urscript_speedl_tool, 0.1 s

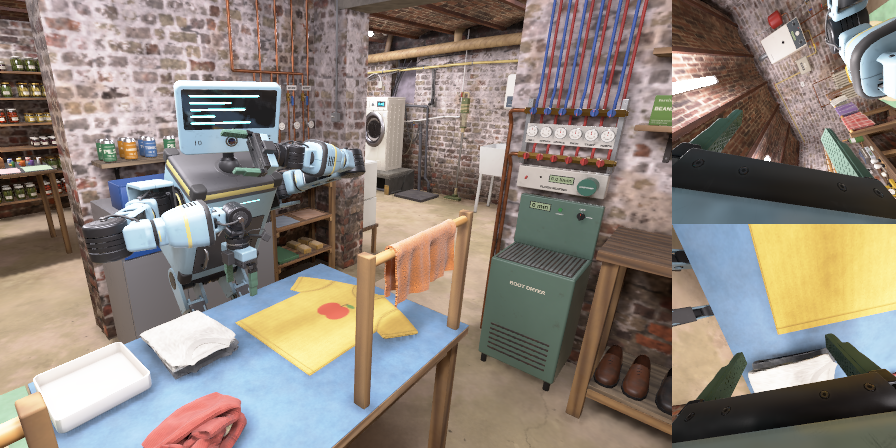R -272 528 1013, 0 100 0, 73 0 -69, 110. L -277 149 1045, -71 -16 -69, 36 76 -55, 110. Base. Camera 1478, 0 32 95, 100 -1 0

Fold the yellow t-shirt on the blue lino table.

speedl(in_tool([0.000, 0.000, 0.000, 0.00, 0.00, 0.00]), a=5) # right
rq_move(0) # right
speedl(in_tool([-0.080, 0.232, -0.087, -0.77, -0.68, -1.40]), a=5) # left
rq_move(0) # left
set_base([0.000, 0.000, 0.00])
